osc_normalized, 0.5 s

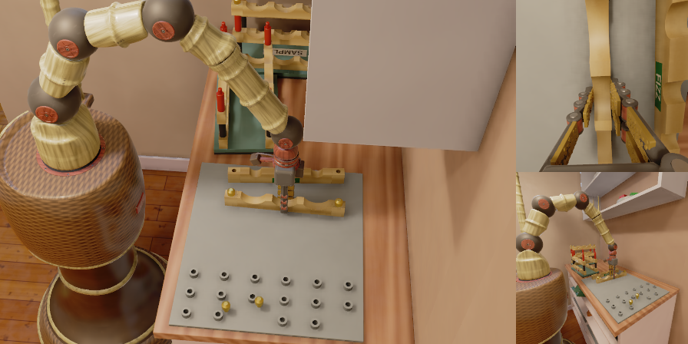R 610 54 34, 1 0 -100, -8 100 0, 25. Base. Camera 780 -1079 1484, -14 64 -76, 98 21 -1

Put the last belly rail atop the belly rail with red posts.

[-0.003, 0.004, 0.227, -0.002, 0.004, 0.084, 1.00, 0.000, 0.000, 0.000]
